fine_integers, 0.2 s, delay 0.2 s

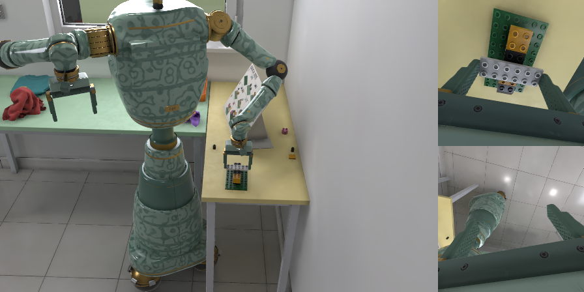R 361 -391 527, 1 0 -100, 0 -100 0, 110. L 273 244 72, 0 0 -100, -47 -88 0, 95. Base. Camera 1621 -495 1233, -74 36 -57, 42 91 2
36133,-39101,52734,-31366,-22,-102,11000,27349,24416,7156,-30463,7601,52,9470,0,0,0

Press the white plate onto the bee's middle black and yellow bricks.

36120,-39078,52743,-31365,-23,-99,11000,27352,24403,6470,-30464,7594,48,8472,-6,7,3
